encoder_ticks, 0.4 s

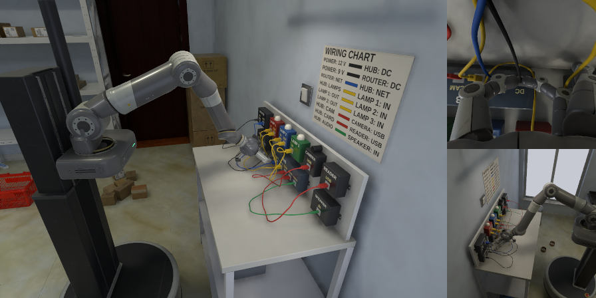R joints -7 60 23 96 -155 41 38, 787 260 44, 79 11 -61, -15 99 -1, 4, tips 0 -17 158, 30 104 171, 0 11 160, -30 113 167. Torso joints 780. Camera 507 -860 671, 4 89 -45, 100 -4 -1
1971,2727,2306,3144,286,2517,2484,4,0,-17,158,30,104,171,0,11,160,-30,113,167,780

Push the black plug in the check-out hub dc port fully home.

1967,2728,2304,3141,296,2517,2481,28,0,-27,158,30,125,157,0,25,160,-30,126,156,780
